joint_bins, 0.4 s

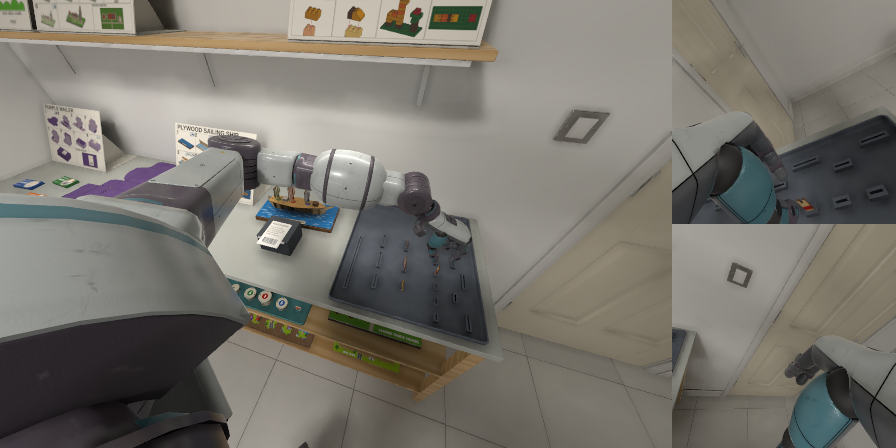R joints 109 56 -51 119 -108 102 -127, 648 -246 497, 0 0 -100, 100 0 0, 119, tips 21 -14 152, 30 130 154, 6 130 155. L joints 90 57 -82 109 70 -41 8, 699 151 95, 4 -8 -100, -68 73 -9, 14, tips 21 -34 153, 23 -83 155, 8 -55 93. Torso joints 475. Base. Head 48 44. Camera 174 61 640, 49 53 -69, 74 -68 0

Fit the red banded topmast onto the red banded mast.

128 128 128 128 128 128 128 255 128 128 128 128 128 128 128 128 128 120 126 127 125 121 134 129 10 128 124 128 129 135 128 128 128 128 128 128 128 128 128 128
